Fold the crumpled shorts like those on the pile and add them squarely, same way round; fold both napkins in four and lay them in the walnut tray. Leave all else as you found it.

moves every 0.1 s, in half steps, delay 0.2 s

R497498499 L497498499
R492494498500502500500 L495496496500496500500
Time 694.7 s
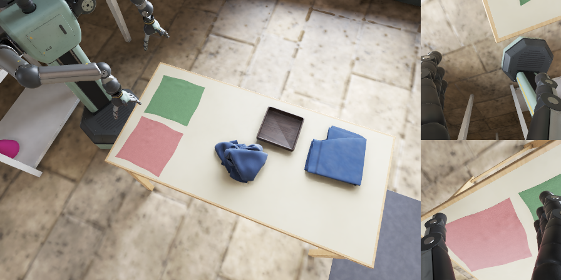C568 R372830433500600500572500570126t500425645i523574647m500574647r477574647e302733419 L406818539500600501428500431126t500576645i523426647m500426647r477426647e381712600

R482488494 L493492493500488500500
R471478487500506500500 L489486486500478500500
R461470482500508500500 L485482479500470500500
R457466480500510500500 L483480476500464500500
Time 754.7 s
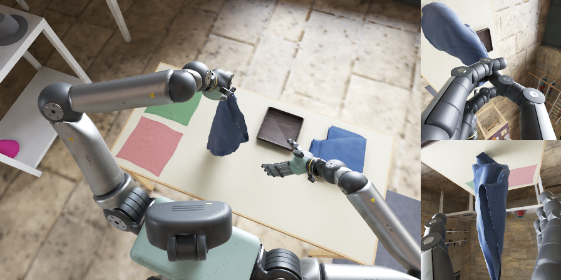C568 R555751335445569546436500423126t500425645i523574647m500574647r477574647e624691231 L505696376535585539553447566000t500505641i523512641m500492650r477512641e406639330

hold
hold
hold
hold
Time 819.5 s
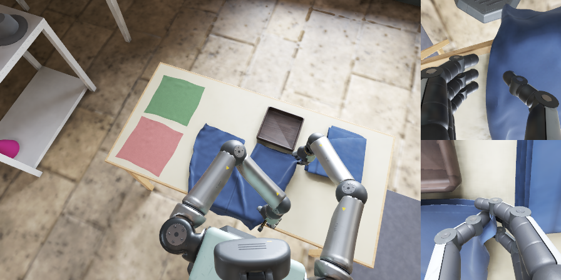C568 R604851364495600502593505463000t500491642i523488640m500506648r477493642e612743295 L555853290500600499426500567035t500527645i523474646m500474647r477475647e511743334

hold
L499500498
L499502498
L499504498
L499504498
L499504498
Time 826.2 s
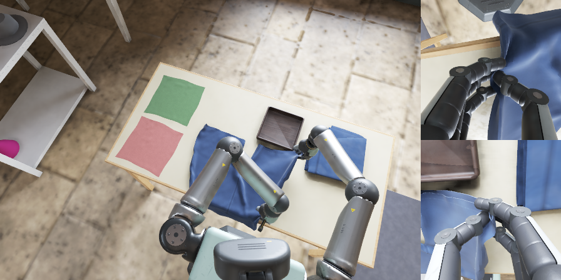C568 R600831365494600503593507463000t500491642i523488640m500506648r477494643e615730294 L553845291501600500418500558000t500512643i523510641m500495648r477507643e507739337

R459444514506502501500 L480466505500490500500
R457446515507502500500 L480470505500488500500e479472511
R456448516507500500500 L480470505500488500500e479476508
R456452516507500500500 L480472503498488501500e476482510
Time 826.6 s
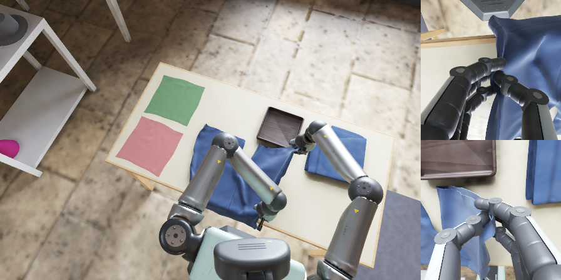C568 R593819368493600507592509463000t500491642i523488640m500506648r477494643e614723293 L549838293501600500414500551000t500512643i523510641m500495648r477507643e502734339

R452454518507500500500 L480476503498486501500e480488505
R450454519507500500500 L483478506500488500500
R457464515 L485484502500490500500
R470472512504500500500 L491488501500492500500e494480499
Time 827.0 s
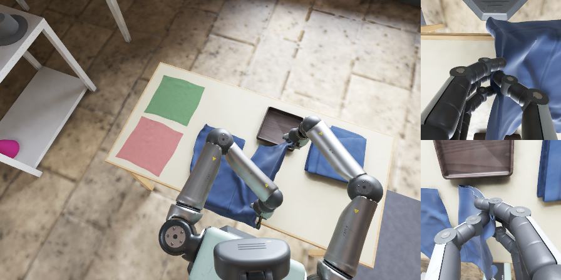C568 R583809372493599513592511463000t500491642i523488640m500506648r477494643e611718294 L545832295501600500409501542000t500512643i523510641m500495648r477507643e498729341

R485486507 L494494499
hold
R502496499 L500500496
hold
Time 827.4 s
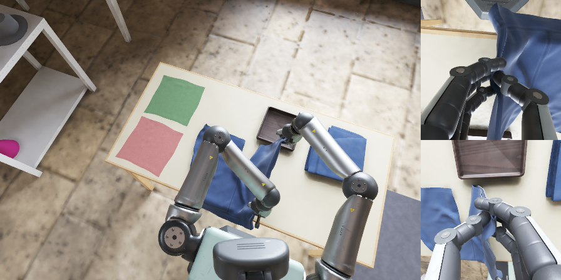C568 R576804375493599515593512464000t500491642i523488640m500506648r477494643e607716295 L543829296501600500407501537000t500512643i523510641m500495648r477507643e496726341

hold
hold
hold
hold
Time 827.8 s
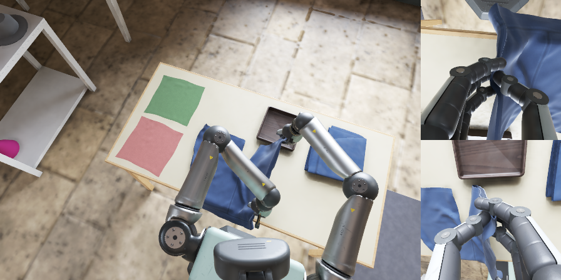C568 R576804375493599515593512464000t500491642i523488640m500506648r477494643e607716295 L543829296501600500407501537000t500512643i523510641m500495648r477507643e496726341

hold
hold
hold
hold
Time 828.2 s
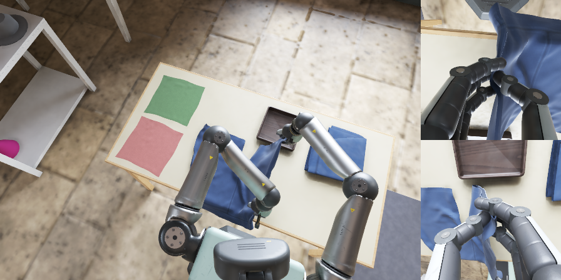C568 R576804375493599515593512464000t500491642i523488640m500506648r477494643e607716295 L543829296501600500407500537000t500512643i523510641m500495648r477507643e496726341

hold
hold
hold
hold
hold
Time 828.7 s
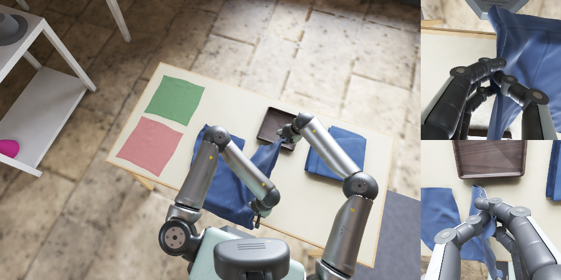C568 R576804375493599515593512464000t500491642i523488640m500506648r477494643e607716295 L543829296501600500407500537000t500512643i523510641m500495648r477507643e496726341

hold
B500503500
B500511500
B500522500
R492498502500502500500 B500534500
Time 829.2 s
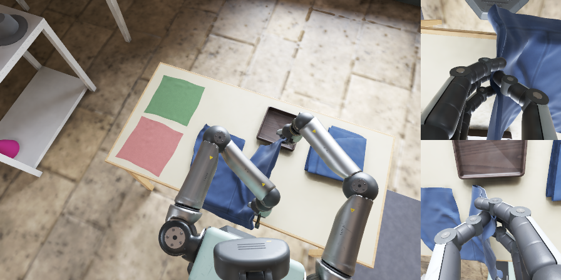C568 R576804375493599515593512464000t500491642i523488640m500506648r477494643e607716295 L543829296500600500407500537000t500512643i523510641m500495648r477507643e495726341

Rr500495497 B501544500
B501553500
R497496502 B500559500
B500563500
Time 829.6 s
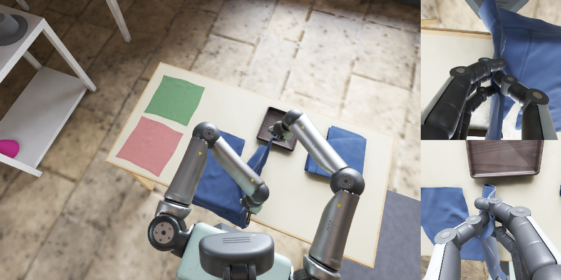C568 R564804380493599516592513463000t500491642i523488640m500506648r477494643e594716300 L530829301500600500407500537000t500512643i523510641m500495648r477507643e482726347

B501563500
B501562500
B500561500
B500555500
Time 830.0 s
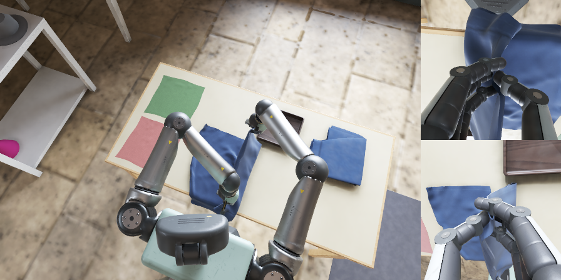C568 R538804390493599515592512463000t500491642i523488640m500506648r477494643e569716310 L505829311501600500407501537000t500512643i523510641m500495648r477507643e458726357

B500548500
B500538500
B500527500
B500516500
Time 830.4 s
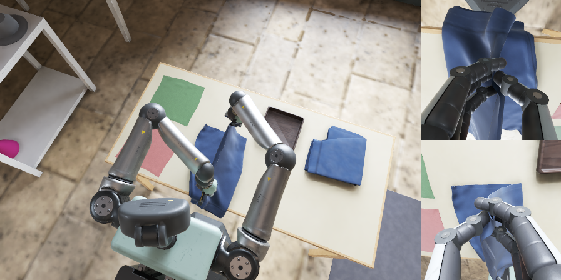C568 R515804400493599515592512463000t500491642i523488640m500506648r477494643e547716320 L481829321501600500407501537000t500512643i523510641m500495648r477507643e435726366

hold
hold
hold
hold
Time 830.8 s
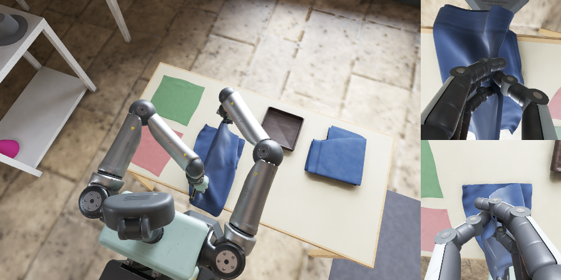C568 R508804403493599515592512463000t500491642i523488640m500506648r477494643e539716322 L474829323501600500407501537000t500512643i523510641m500495648r477507643e428726369

hold
R494498499 L496498500
hold
hold
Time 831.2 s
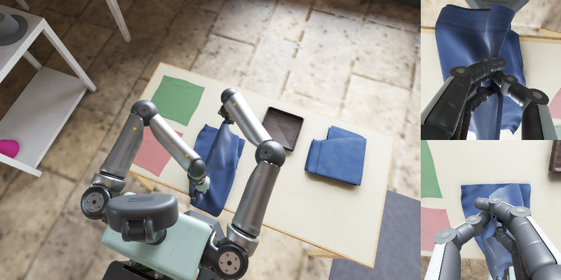C568 R509804402493599515592512463000t500491642i523488640m500506648r477494643e539716322 L475829323501600500407500537000t500512643i523510641m500495648r477507643e428726369

hold
L500500496
hold
hold
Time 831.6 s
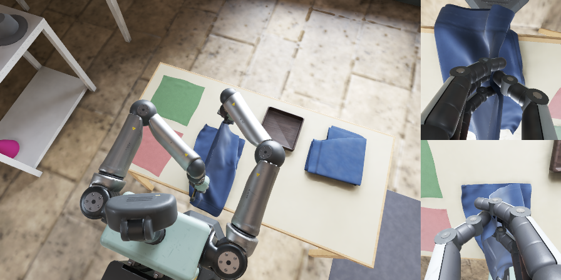C568 R508804402493599516592512463000t500491642i523488640m500506648r477494643e540716322 L475829323501600500407501537000t500512643i523510641m500495648r477507643e428726369

hold
R489504502502500499500 L494504499499498498500
R478514506505500497500 L491508501499496498500
R466524509507500496500 L485514502499494498500
R458532512510500496500 L482518504500492496500
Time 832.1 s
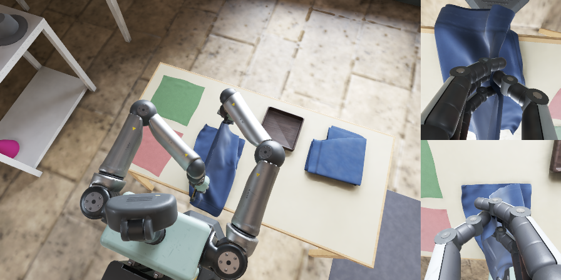C568 R508804402493598516592512463000t500491642i523488640m500506648r477494643e539716322 L475829323501600500407501537000t500512643i523510641m500495648r477507643e427726369

R456538513511500495500 L480518505499490494500
R458538512511500495500 L482518504497490495500
R458540512511500495500 L483520506497490495500
R462544511511500495500 L483522506498490497500
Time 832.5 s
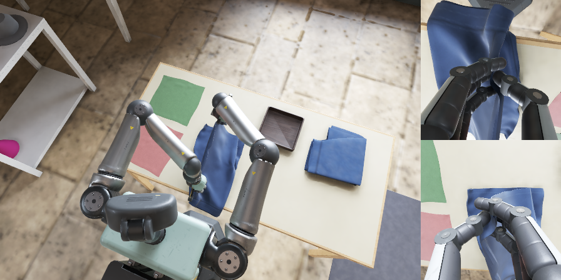C568 R500811405496597522593512464000t500491642i523488640m500506648r477494643e535720325 L472833324504600499405504532000t500512643i523510641m500495648r477507643e422730371

R464544510513500494500 L484522505500492496500
R468546508512500493500 L484522505499492494500
R469546507510502494500 L483522503497492495500
R468548508509502495500r500496498 L483522503497492495500
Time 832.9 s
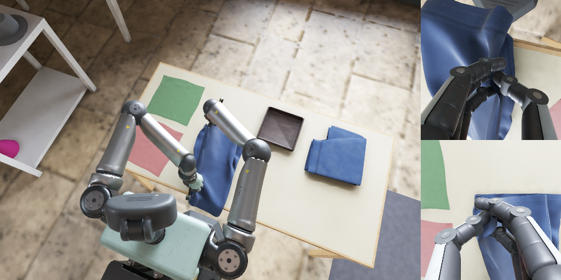C568 R491821409500595530593511466000t500491642i523488640m500506648r477494643e530726328 L468838326507600497403508525000t500512643i523510641m500495648r477507643e416734373

R471550506507500493500 L485522502498492497500
R474550507507500493500 L486524504498492497500
R475550506507502493500 L488524503498494497500
R477552505507502493500e460552504 L488522503497494495500e468514501
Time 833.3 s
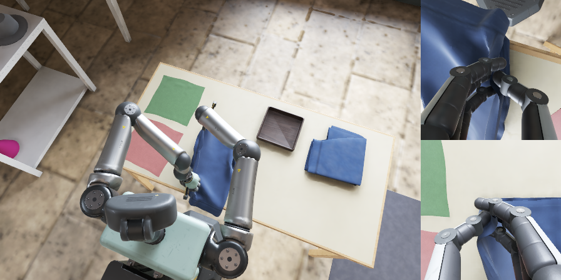C568 R484832411505593536594508466000t500491642i523488640m500506648r477494643e522734330 L465843327511599495402512519000t500512643i523510641m500495648r477507643e409739375

R479554504507502493500e463560501 L488524503497492495500e467516499
R483552503507502493500 L488522503498494497500
R487542501507500496500 L491518501499496498500
R491530501505500497500 L493512500501496497500
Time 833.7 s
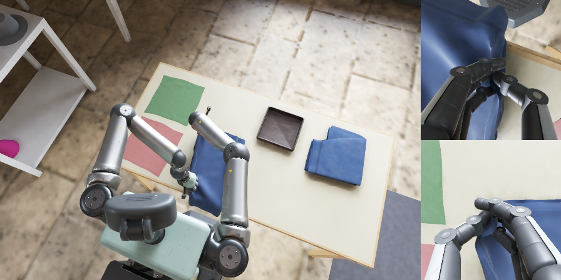C568 R479844413510591541593505465000t500491642i523488640m500506648r477493643e513744331 L462849329515599494402515513000t500512643i523510641m500495648r477507643e402743375

R499514498e491524496 L498506497
R500502496502500499500
R503498498
L501498497
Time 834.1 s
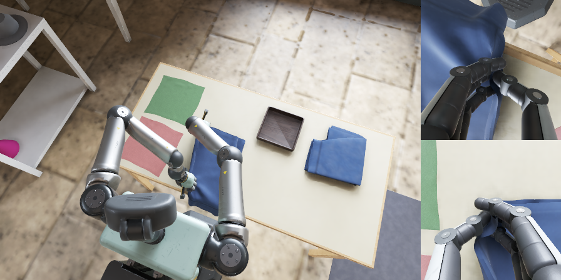C568 R477851414513589543594504465000t500491642i523488640m500506648r477493643e509751331 L460852329516598494402517511000t500512643i523510641m500495648r477506643e398746375

hold
hold
R502496496t500513493i500503501m500484492r500500499 L501498497t500484492i500497501m500515493r500503498
Rt500500499i500516505m500499497r500514503 L501496497t500498497i500484504m500499497r500488502
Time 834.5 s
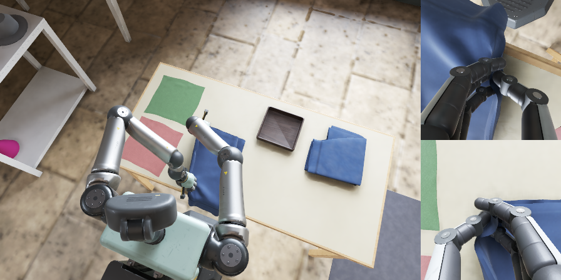C568 R477852414513589544594504465000t500491642i523488640m500506648r477493643e509751331 L460852329516598494402517511000t500512643i523510641m500495648r477506643e398746375

R503496498t500482503i500536507m500516499r500529505 Lt500515502i500470506m500484499r500471504
R502496496t500474503i500539505m500522499r500532504 L501496497t500523502i500467505m500479499r500468503
Rt500475503i500528502m500520500 L502496499t500523502i500476502m500481500r500476501
R502494496t500485501i500516500m500515500r500517500 L502496499t500514501i500482501m500483500r500483500
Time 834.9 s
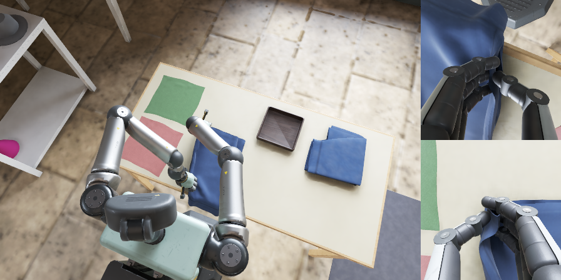C568 R477851414513589544594504465004t500489642i523503645m500510647r477505645e509751331 L460852329516598494402517511004t500513642i523497644m500491646r477495646e398746375

Rt500494500 L502496496i500488500m500490500
R502496496t500498500 L502494496r500495500
R501496494
R502494496 L501496497i500499500
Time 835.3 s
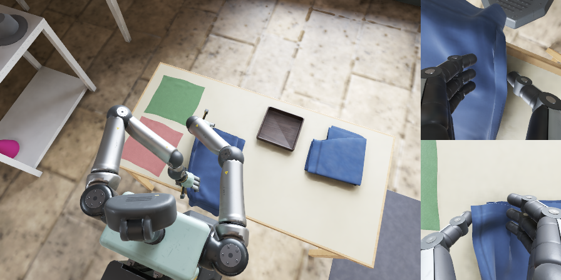C568 R477851414513589544593504465048t500466645i523532647m500531647r477531647e510750331 L460851329516598494402517511047t500534645i523470647m500469647r477469647e398746375

R502494496 L501496497
R502494496 L501496497
L501496497
R502492496 L501492497
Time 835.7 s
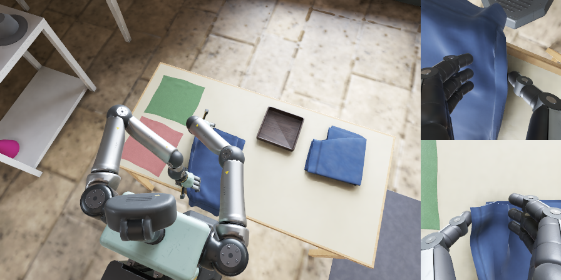C568 R478850413513589544594504465050t500466645i523533647m500533647r477533647e510750331 L460850329516598494402517511049t500534645i523467647m500467647r477467647e398745375

R499478494 L501478497
R496460490 L502462499
R500440481497500502500 L500444500501502502500
R508426471490500504500 L500434500501504506500
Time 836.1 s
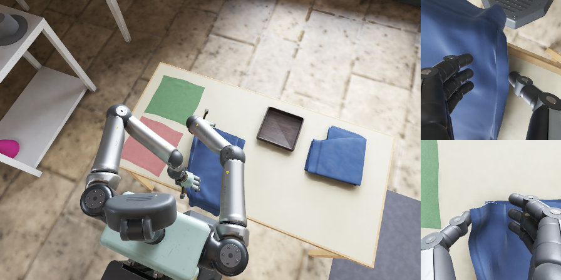C568 R477848413513589544594503465050t500466645i523533647m500533647r477533647e511748331 L460848329516598494402517511050t500534645i523467647m500467647r477467647e398744376

R524426462486500504500 L497440511504506510500e513440499
R537438454483500506500 L495456519505508511500
R545448447481500507500 L492466526506508513500
R550458441482500504500 L490472530505508511500
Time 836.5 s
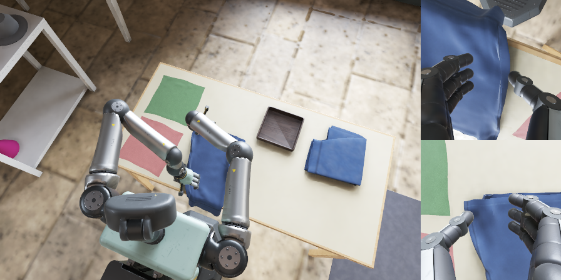C568 R479834408511592539594503465050t500466645i523533647m500533647r477533647e519738331 L460836331513599495402514513050t500534645i523467647m500467647r477467647e399733376

R552466440482500504500 L491476531505508511500
R553472437482500504500 L489478532505506511500
R555480433483500506500 L491478531502506508500
R555488433486500504500 L491478531500506504500
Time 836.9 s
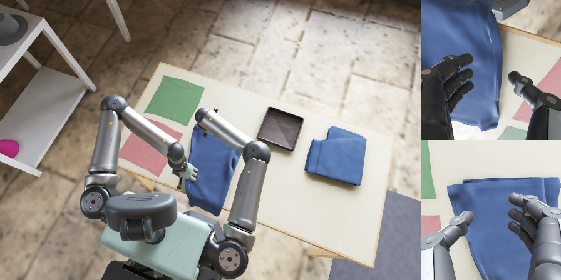C568 R490824396508596526593502464050t500466645i523533647m500533647r477533647e533730327 L457829338504600498402505520050t500534645i523467647m500467647r477467647e400725375

R552492433488500503500e558484469 L492480529
R552494428488500503500e554476466 L492480529501502502500
R552492428488502503500e552476463 L492482529503502501500
R552494428488500503500e551476461 L492484529502502499500
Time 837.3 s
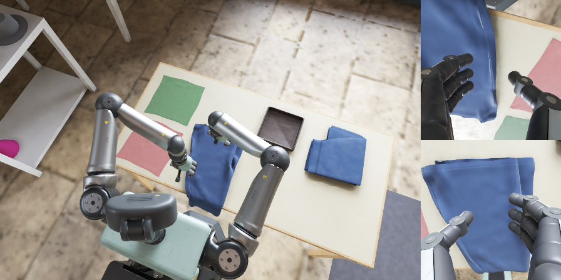C568 R501821381504599516593502464050t500466645i523533647m500533647r477533647e547726320 L455825345500600499403501524050t500534645i523467647m500467647r477467647e396721374

R550494429490500504500e546472460 L493486528500502500500
R549496430490500504500 L493488528500502500500
R549498427488500503500 L492490526500504500500
R547498431489500502500 L495492526
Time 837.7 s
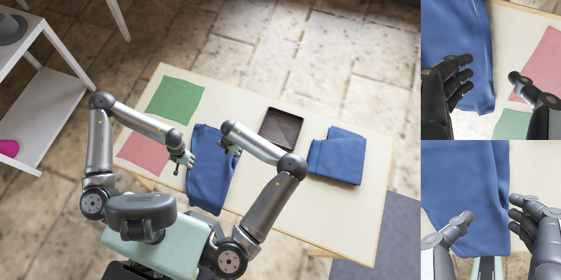C568 R513820366502600509593501464050t500466645i523533647m500533647r477533647e559720311 L454821352500600499403500525050t500534645i523467647m500467647r477467647e391718374

R538498444492500502500 L495496519
R527498460494500501500 L496498512
R512498478 L499498506501502502500
L498498501
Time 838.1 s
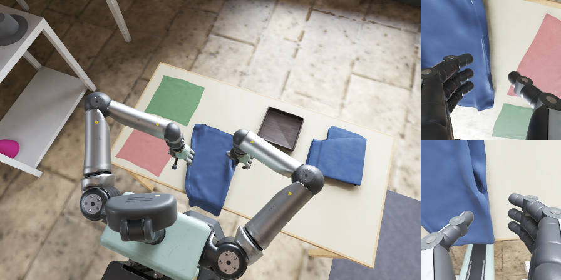C568 R523820351500600502593501464050t500466645i523533647m500533647r477533647e570719301 L453820357500600499404501527050t500534645i523467647m500467647r477467647e388718373

Le504494500
hold
hold
hold
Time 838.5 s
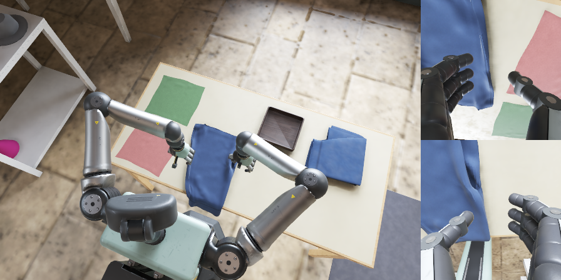C568 R524820349500600500593500464050t500466645i523533647m500533647r477533647e571719299 L453820358499600499404500528050t500534645i523467647m500467647r477467647e388717373

hold
L501498497
R498498501
L501500497
hold
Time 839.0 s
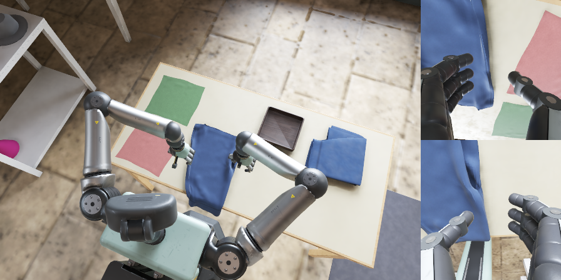C568 R524820349500600500593500464050t500466645i523533647m500533647r477533647e571719299 L453820358499600499404500528050t500534645i523467647m500467647r477467647e388717373

hold
R498498497
R498498497500504500500t500504500i500496500m500496500r500496500 Lt500497500i500504500m500504500r500504500
R498498497500512500500t500503499i500498499m500498499r500498499 Li500502500m500502500r500502500
R498500497500522500500t500511498i500494499m500494499r500494499 L500500500t500489498i500505499m500506499r500506499
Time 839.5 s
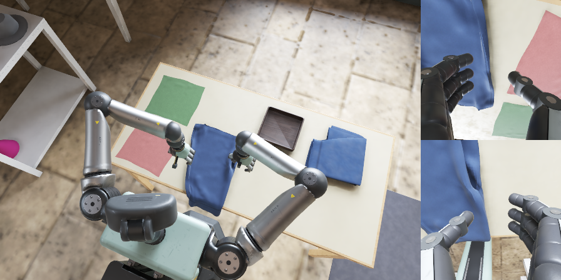C568 R524820349500600500593500464050t500466645i523533647m500533647r477533647e571719300 L453820358499600499404500528050t500534645i523467647m500467647r477467647e389717373

R497502495500532500500t500502500i500497500m500498500r500498500 L500500500501500497500t500498500i500502500m500502500r500502500
R497502495500536500500t500505499i500497500m500497500r500497500 L501500502t500495499i500503499m500503499r500504499
R495500496500538500500t500498501i500500501m500501500r500500501 L501500502t500502501i500501500m500500501r500500501
R495500496500538500500m500501500e497492502 L503502501r500499500
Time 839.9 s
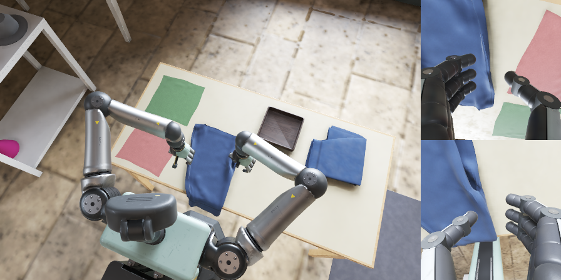C568 R524820349500600500586500449039t500472644i523529646m500528646r477529646e571720300 L453820358500600500404500528039t500528644i523471646m500472646r477471647e388717373

R495502496500538500500i500501500m500501500e490482506 L503502501499500498500r500499500
R495500496500538500500
R495500496500536500500 L500500500
R496504493500538500500 L501502502m500500499
